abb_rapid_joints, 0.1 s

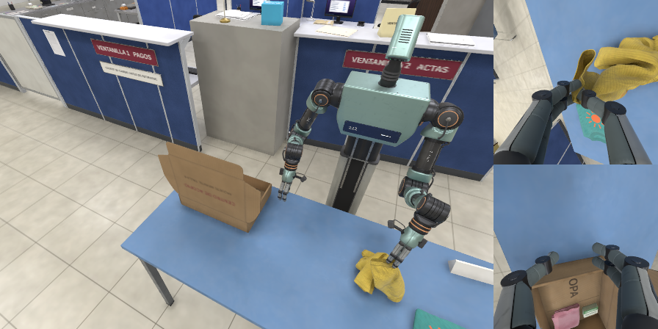R joints -12 19 133 17 -103 13, 384 -278 177, 27 0 -96, 96 0 27, 50, tips 0 -34 145, 12 33 147, -12 33 147. L joints 18 0 110 11 -100 -16, 574 196 248, 45 -18 -87, -82 30 -49, 0, tips 0 6 146, 12 0 147, -12 -3 147. Torso joints 829. Base. Camera 1195 -53 1122, -66 -35 -67, -45 89 -2
T_ROB_R: MoveAbsJ [-12.3,18.8,133.4,17.2,-103.2,13.1], vmax, fine, tool0;
T_ROB_R: g_MoveTo 50.1;
T_ROB_R: Set_thumb [0.0,-34.4,145.4];
T_ROB_R: Set_index [11.5,32.6,147.0];
T_ROB_R: Set_middle [-11.5,33.0,146.8];
T_ROB_L: MoveAbsJ [18.2,0.2,109.7,10.8,-100.2,-15.8], vmax, fine, tool0;
T_ROB_L: g_MoveTo 0.0;
T_ROB_L: Set_thumb [0.0,5.9,145.6];
T_ROB_L: Set_index [11.5,0.2,146.5];
T_ROB_L: Set_middle [-11.5,-2.8,147.1];
Set_torso [829.1];
Set_base [0.0,0.0,0.0];

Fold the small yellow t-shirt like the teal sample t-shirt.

T_ROB_R: g_MoveTo 50.4;
T_ROB_R: Set_thumb [0.0,-34.1,146.1];
T_ROB_R: Set_index [11.5,32.4,147.0];
T_ROB_R: Set_middle [-11.5,32.6,146.8];
T_ROB_L: MoveAbsJ [18.5,0.6,115.9,15.5,-101.4,-16.8], vmax, fine, tool0;
T_ROB_L: Set_thumb [0.0,-25.7,124.0];
T_ROB_L: Set_index [11.5,24.8,131.2];
T_ROB_L: Set_middle [-11.5,23.9,131.1];
Set_base [0.2,0.1,0.0];
